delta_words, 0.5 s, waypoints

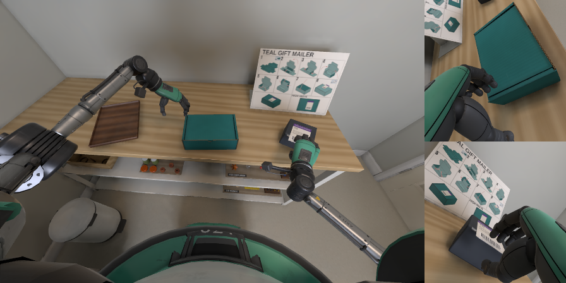R 333 474 324, 33 73 60, 33 -69 65, 37, tips 15 21 125, 21 73 126, 4 73 125, -13 73 121, -27 75 109. L -166 426 471, -12 99 2, -98 -11 -16, 74, tips 15 -2 124, 21 -92 125, 4 -91 125, -13 -92 122, -28 -93 108. Base. Head 2 50. Camera 560, 0 80 60, 100 0 0

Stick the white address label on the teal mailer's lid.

R right 8 down 3 tipaway 6 cw 4 tipright 2 close 1t500501500i500498500m500500501r500500500l500500500 L near 1 tipaway 0 close 1t500500500i501500501m500500500r500500500 B500500500
